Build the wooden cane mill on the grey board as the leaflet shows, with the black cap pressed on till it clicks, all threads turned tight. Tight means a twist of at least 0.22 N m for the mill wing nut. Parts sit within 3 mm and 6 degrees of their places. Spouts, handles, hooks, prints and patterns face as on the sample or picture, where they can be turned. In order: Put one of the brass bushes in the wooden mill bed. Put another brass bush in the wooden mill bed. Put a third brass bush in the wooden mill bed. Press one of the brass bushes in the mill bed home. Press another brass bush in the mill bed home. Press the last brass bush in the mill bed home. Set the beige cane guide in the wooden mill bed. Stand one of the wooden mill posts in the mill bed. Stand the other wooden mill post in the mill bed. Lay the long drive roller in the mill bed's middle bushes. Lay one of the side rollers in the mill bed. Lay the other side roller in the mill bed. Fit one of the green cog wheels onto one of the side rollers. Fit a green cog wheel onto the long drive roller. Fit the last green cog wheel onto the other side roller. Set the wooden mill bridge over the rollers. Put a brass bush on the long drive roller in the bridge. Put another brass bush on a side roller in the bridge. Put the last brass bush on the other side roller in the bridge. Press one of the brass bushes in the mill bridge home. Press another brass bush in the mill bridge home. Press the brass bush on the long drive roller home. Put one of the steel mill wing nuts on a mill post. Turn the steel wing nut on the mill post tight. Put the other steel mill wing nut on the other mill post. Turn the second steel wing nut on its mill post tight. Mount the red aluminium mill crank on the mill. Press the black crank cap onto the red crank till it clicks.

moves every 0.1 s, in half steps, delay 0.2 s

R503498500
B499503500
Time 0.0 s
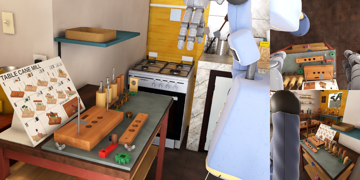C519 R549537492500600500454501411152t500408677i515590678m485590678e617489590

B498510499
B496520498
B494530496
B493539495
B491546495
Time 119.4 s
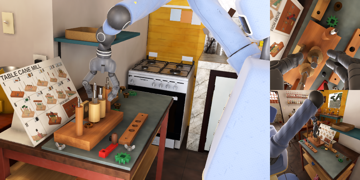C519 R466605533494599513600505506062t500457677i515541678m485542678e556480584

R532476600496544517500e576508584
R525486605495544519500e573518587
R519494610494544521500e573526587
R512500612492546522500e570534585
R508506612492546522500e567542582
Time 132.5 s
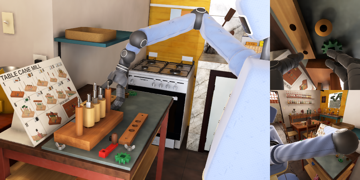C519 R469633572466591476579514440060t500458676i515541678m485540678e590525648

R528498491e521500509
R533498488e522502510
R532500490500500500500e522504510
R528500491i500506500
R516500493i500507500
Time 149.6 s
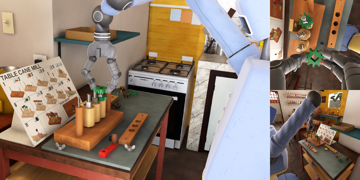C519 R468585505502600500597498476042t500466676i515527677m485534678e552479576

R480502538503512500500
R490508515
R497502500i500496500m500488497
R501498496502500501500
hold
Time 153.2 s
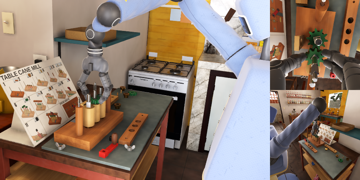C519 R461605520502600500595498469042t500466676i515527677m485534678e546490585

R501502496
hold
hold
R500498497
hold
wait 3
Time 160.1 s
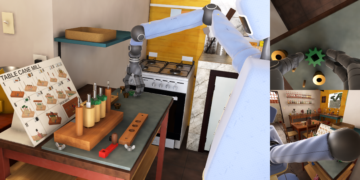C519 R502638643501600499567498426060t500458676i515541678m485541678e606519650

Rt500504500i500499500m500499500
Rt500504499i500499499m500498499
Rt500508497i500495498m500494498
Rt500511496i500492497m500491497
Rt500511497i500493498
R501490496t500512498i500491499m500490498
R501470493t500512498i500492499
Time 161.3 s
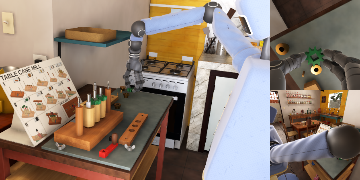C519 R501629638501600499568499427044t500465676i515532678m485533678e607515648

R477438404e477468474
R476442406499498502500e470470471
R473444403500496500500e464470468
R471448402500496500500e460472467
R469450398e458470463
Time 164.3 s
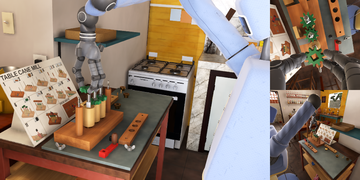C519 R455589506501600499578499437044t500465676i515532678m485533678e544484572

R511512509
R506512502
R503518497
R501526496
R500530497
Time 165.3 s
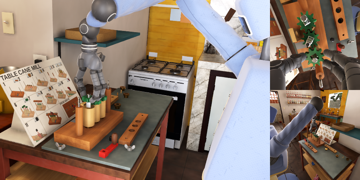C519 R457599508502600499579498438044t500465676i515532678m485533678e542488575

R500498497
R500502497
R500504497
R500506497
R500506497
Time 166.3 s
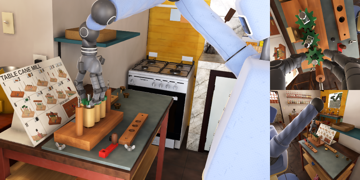C519 R457602508502600499579498438044t500465676i515532678m485533678e541490576

R503506497
R500506497
R500506497
R501506498
R501504498
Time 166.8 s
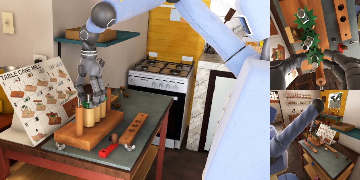C519 R457605508502600499579498438044t500465676i515532678m485533678e540491577

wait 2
Rt500506499i500496499m500495499
Rt500501500i500499500m500499500
Rt500498500i500501500m500501500
Rt500497500i500503500m500503500
Rt500496500i500504500m500504500
Rt500496500i500506500m500505500
hold
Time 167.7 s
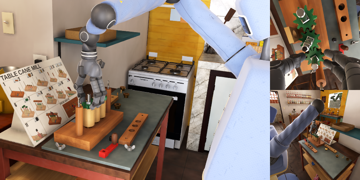C519 R457606508502600499579498438049t500463677i515534678m485535678e539492577

Rt500499500m500502500
R501488496i500501500
R501468496
R509446495502496501500
R523430490505486504500e536452480
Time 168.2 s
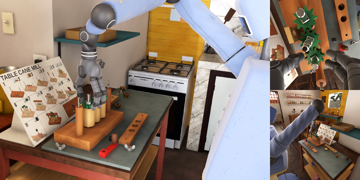C519 R457606508502600499579498438057t500459677i515539678m485539678e539492577

R547434484506476505500e550446486
R573454479508468506500e554452503
R590488488506468505500e550470525
R596528503503474503500e536494547
R593558521500482497500e525516564
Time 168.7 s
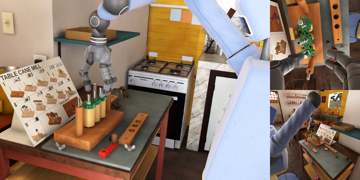C519 R466591505497600503588504452057t500459677i515539678m485539678e551479575

R582570538498488496500e518530573
R572576548497494495500e512538577
R568578552497496495500e511542576
R564578554498496493500e512544571
R564578554498494493500e513546570
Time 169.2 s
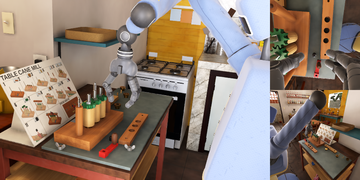C519 R490606513497600503594504467057t500459677i515539678m485539678e559483592

R554570544e509542559
R536558529500498497500e499534540
R517540514e494526523
R506516502e497512510
Re499504504
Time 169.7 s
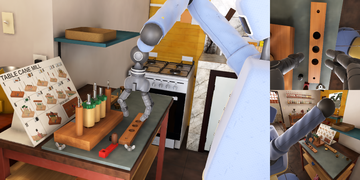C519 R505626526500600501596500471057t500459677i515539678m485539678e561493608

R500496497500500500500
hold
R500510500
R500532500
R498544499
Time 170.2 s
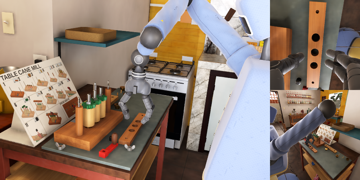C519 R505628527501600501596500471057t500459677i515539678m485539678e561495609

R498542499
R501528498499500502500e488518506
R501512498
hold
hold
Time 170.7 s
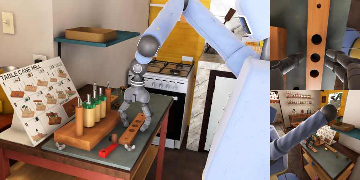C519 R505638528501600500596499471057t500459677i515539678m485539678e555501610

Rt500504500i500496500m500496500
Rt500512500i500488500m500488500
Rt500512500i500488500m500488500
Rt500502499i500498499m500498499
Rt500510496i500493497m500493497
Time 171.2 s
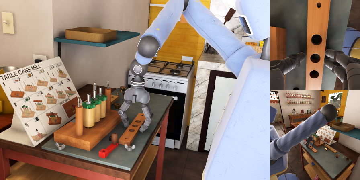C519 R505638528500600500596500471049t500464677i515535678m485535678e556501610

Rt500520493i500485495m500485495
R503494497t500525491i500481494m500481494
R503478497
R500464497t500525491i500480494m500479494
R500470497
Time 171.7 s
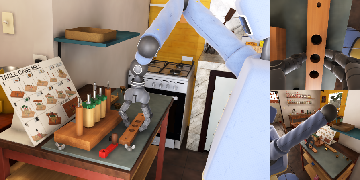C519 R505638528500600500596500471042t500468676i515533677m485533678e556501610

hold
R500496497
hold
R500492497
R494470498500498500500
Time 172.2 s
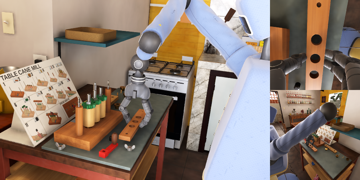C519 R505633528500600500596500471042t500468676i515532677m485532677e558498610

R484446500
R474424497e530466491
R463412491499500502500e528460481
R454406484500502500500e518460471
R451410478500506500500e506464464
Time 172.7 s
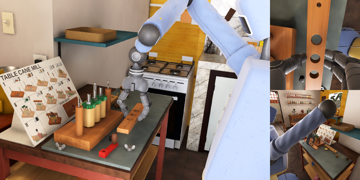C519 R502623528500600500596500472042t500468676i515532677m485532677e563493609

R446412474500506500500e501464457
R448412476500506500500e499464453
R449414474502506501500
R447414473502506501500
R445422473
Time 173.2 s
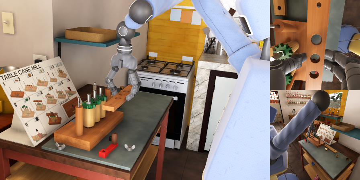C519 R488599523500600499595499467042t500468676i515532677m485532677e565482598

R440436475501502498500
R449464480
R464492484
R483502492
R495500496
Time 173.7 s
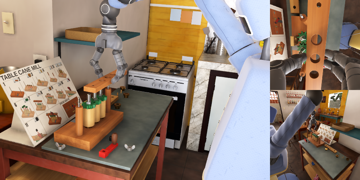C519 R473581516501600500593498464042t500468676i515532677m485532677e561476583

Re500498497
hold
hold
hold
hold
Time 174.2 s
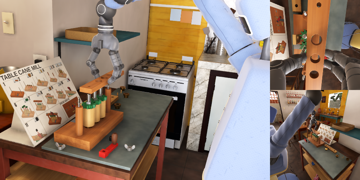C519 R471582516501600500593499464042t500468676i515532677m485532677e560476581

R486496504500502500500
R470498512
R460500514
R462502513
R475514508
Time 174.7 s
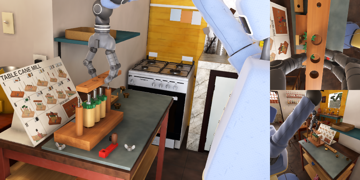C519 R466582518501600500593499464042t500468676i515532677m485532677e558476580

R487526503
R494528501
R498526499
R501518496499500502500
R501508493
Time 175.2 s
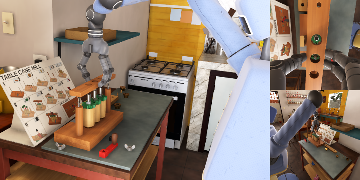C519 R461589520501600500593499464042t500468676i515532677m485532677e553481580

R502502494
R507500495e500498497
hold
R503498500
R500498503
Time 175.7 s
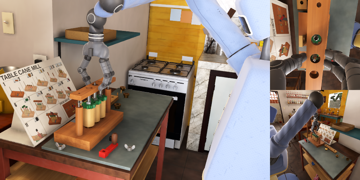C519 R461591519501600499593499464042t500468676i515532677m485532677e553481581

R497498503
R496498499
R496500499
R495500496
hold
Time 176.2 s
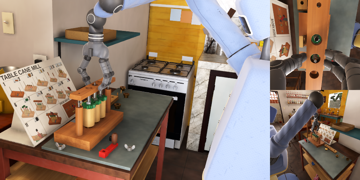C519 R461591520501600499593499464042t500468676i515532677m485532677e553481582

R498500496
R501500496
R504500495
R505500497
R503500497
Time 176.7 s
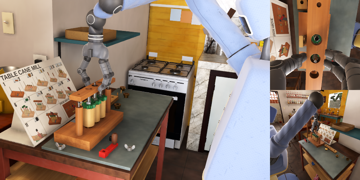C519 R461592520501600499593499464042t500468676i515532677m485532678e552482581

R498500499
hold
R500498497
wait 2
R501508496
R501518496
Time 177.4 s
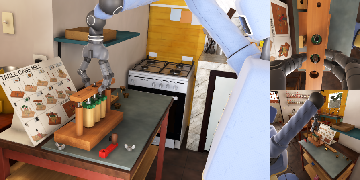C519 R461593520501600499593499464042t500468676i515532677m485532678e552482582

R500522497
R501520496
R503522497
R501526496
R500508497
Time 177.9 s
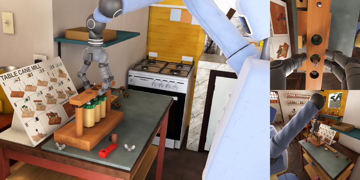C519 R461596520501600499593499464042t500468676i515532677m485532677e550484583

hold
hold
R500496497
R500496497
hold
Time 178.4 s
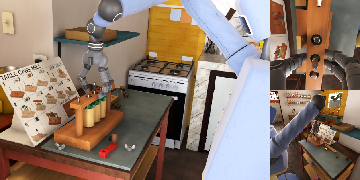C519 R461600520501600499593499464042t500468676i515532677m485532677e549486584

hold
R503498497t500522493i500482496m500481495
Rt500510497i500492498m500491498
Rt500499500i500501500m500501500
R500498497t500498500i500502500m500502500
